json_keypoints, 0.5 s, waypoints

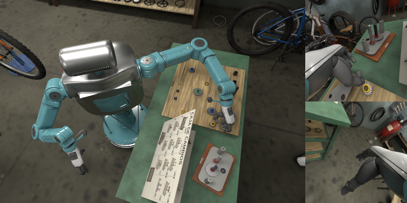R 425 -226 17, -10 0 -100, 100 0 -10, 96, tips 15 -12 123, 21 106 124, 4 106 125. L 468 534 88, 9 -30 -95, -96 -29 0, 17, tips 17 -25 106, 17 -69 107, 7 -43 74. Base. Camera 741 138 1026, -49 8 -87, 26 96 -6
{"right": {"points": [436.5, -226.3, 136.6, 367.2, -226.2, 22.7, 482.6, -226.2, 11.5], "thumb": [15.0, -12.0, 123.1], "index": [21.2, 105.6, 124.3], "middle": [4.0, 106.3, 125.3]}, "left": {"points": [456.4, 569.6, 201.8, 449.9, 528.5, 87.8, 485.2, 539.3, 87.8], "thumb": [17.0, -24.5, 106.4], "index": [17.5, -69.3, 107.4], "middle": [6.5, -43.4, 74.1]}, "base": [0.0, 0.0, 0.000]}

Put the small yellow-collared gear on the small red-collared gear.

{"right": {"points": [436.1, -226.1, 136.8, 366.9, -226.1, 22.9, 482.4, -226.0, 11.8]}, "left": {"points": [414.7, 578.6, 170.3, 406.7, 533.7, 57.8, 442.3, 542.4, 57.7], "thumb": [17.1, -24.4, 106.4], "index": [17.5, -68.5, 108.3], "middle": [6.5, -43.7, 72.3]}, "base": [0.2, -0.4, 0.000]}
